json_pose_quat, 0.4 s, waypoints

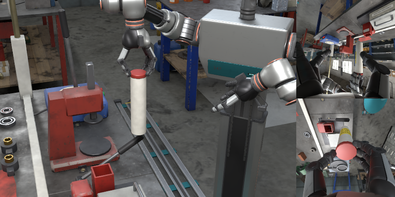R 619 -222 511, 5 7 -100, -73 68 1, 49, tips 0 -32 144, 23 25 146, 0 35 147, -23 26 146. L 510 38 397, -1 -77 -64, 100 -2 0, 76, tips 0 48 145, 23 -103 129, 0 -46 147, -23 -102 129. Base. Camera 1754 364 1074, -80 -38 -46, -43 90 0
{"right": {"position": [0.619, -0.222, 0.511], "rotation": [0.037, -0.397, 0.917, 0.024], "gripper": 0.049, "thumb": [0.000, -0.032, 0.144], "index": [0.023, 0.025, 0.146], "middle": [0.000, 0.035, 0.147], "ring": [-0.023, 0.026, 0.146]}, "left": {"position": [0.510, 0.038, 0.397], "rotation": [0.298, 0.646, 0.635, -0.301], "gripper": 0.076, "thumb": [0.000, 0.048, 0.145], "index": [0.023, -0.103, 0.129], "middle": [0.000, -0.046, 0.147], "ring": [-0.023, -0.102, 0.129]}, "base": [0.000, 0.000, 0.000]}

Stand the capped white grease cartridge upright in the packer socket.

{"right": {"position": [0.724, -0.307, 0.433], "rotation": [0.037, -0.397, 0.917, 0.029], "gripper": 0.034, "thumb": [0.000, -0.002, 0.134], "index": [0.023, 0.014, 0.143], "middle": [0.000, 0.009, 0.139], "ring": [-0.023, 0.014, 0.143]}, "left": {"position": [0.509, 0.038, 0.398], "ring": [-0.023, -0.102, 0.130]}}
